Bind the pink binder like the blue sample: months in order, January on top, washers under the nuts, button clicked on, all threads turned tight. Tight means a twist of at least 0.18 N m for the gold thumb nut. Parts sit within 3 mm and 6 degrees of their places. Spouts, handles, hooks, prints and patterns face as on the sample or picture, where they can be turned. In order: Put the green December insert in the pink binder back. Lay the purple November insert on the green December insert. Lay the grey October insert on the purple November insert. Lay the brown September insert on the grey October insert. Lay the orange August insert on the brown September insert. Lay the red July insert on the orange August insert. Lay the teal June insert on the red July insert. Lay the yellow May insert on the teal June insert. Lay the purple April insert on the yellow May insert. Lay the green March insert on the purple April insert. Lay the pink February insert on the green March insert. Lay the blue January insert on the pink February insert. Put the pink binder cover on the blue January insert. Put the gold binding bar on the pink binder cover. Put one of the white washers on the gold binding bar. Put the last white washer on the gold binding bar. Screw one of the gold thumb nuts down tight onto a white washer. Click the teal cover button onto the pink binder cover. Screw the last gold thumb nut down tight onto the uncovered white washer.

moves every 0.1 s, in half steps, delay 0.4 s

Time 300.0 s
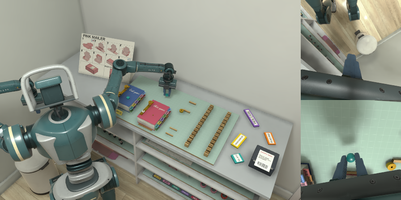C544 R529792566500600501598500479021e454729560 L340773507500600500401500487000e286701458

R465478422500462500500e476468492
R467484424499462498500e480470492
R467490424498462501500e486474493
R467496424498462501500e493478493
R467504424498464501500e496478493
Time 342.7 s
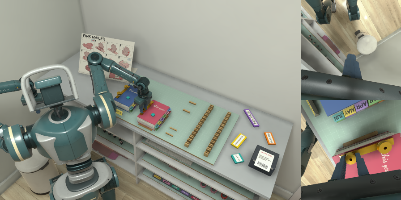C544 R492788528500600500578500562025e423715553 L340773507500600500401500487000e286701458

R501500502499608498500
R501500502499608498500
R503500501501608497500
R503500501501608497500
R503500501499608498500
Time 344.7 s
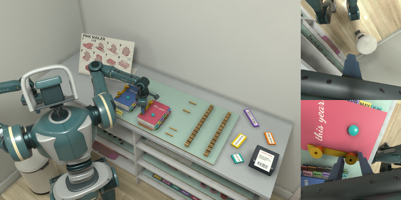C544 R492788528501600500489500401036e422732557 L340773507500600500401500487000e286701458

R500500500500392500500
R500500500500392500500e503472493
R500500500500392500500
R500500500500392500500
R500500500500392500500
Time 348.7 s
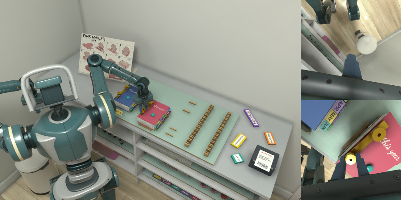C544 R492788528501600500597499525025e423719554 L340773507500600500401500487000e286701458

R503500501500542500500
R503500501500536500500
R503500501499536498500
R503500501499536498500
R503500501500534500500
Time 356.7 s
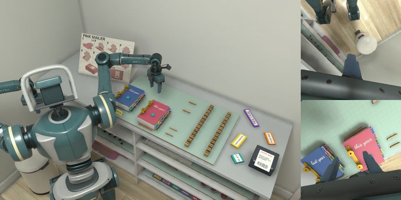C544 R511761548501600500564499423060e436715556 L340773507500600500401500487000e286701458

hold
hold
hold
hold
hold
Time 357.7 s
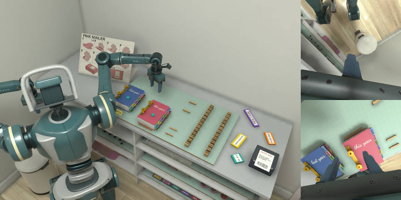C544 R511761548501600500565499424060e436715556 L340773507500600500401500487000e286701458

done
